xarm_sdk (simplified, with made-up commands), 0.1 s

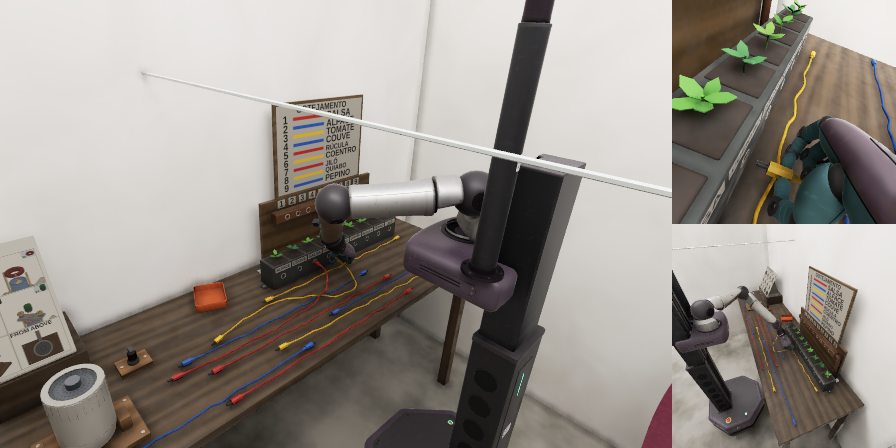R 584 -43 33, 34 -1 -94, -2 -100 0, 3, tips 18 34 106, 19 58 108, 6 46 62, -10 44 56, -22 42 50. Base. Camera -372 907 834, 65 -63 -43, -69 -72 3
arm.set_servo_cartesian([584.4, -43.0, 33.2, 180.0, -20.1, -1.4])
arm.set_gripper_position(22)
arm.move_thumb(18.3, 34.2, 105.5)
arm.move_index(19.2, 58.0, 107.7)
arm.move_middle(6.4, 45.6, 61.7)
arm.move_ring(-10.4, 43.7, 55.6)
arm.move_little(-22.2, 41.8, 50.3)
base.move(0.0, 0.0, 0.0)

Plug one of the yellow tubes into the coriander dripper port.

arm.set_servo_cartesian([593.4, -43.6, 34.1, 180.0, -15.8, -2.9])
arm.set_gripper_position(0)
arm.move_thumb(19.3, 43.2, 100.6)
arm.move_index(20.6, 47.6, 101.8)
arm.move_middle(6.3, 45.6, 61.6)
arm.move_ring(-10.4, 43.6, 55.7)
arm.move_little(-21.8, 41.8, 50.2)
